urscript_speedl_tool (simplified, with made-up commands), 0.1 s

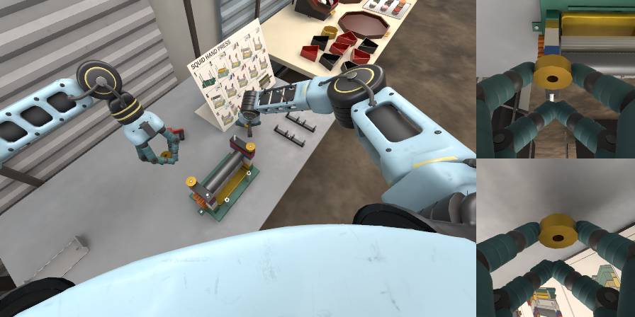R 44 634 526, 0 90 43, -100 1 -2, 22, tips 18 -17 130, 19 21 130, -19 2 128, -19 -8 129. L -185 430 233, 34 90 -26, 62 0 79, 21, tips 18 16 130, 19 -21 131, -19 -5 130, -19 5 130. Base. Camera 672, 0 88 47, 100 0 0

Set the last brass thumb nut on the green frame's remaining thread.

right: speedl(in_tool([0.000, 0.000, 0.000, 0.00, 0.00, 0.00]), a=5)
right: rq_move(239)
right: set_thumb([0.000, 0.000, 0.000])
right: set_index([0.000, 0.000, 0.000])
right: set_middle([0.000, 0.000, 0.000])
right: set_ring([0.000, 0.000, 0.000])
left: speedl(in_tool([-0.044, -0.007, 0.028, 0.00, 0.00, 0.00]), a=5)
left: rq_move(241)
left: set_thumb([0.000, 0.000, 0.000])
left: set_index([0.000, 0.000, 0.000])
left: set_middle([0.000, 0.000, 0.000])
left: set_ring([0.000, 0.000, 0.000])
set_base([0.000, 0.000, 0.00])
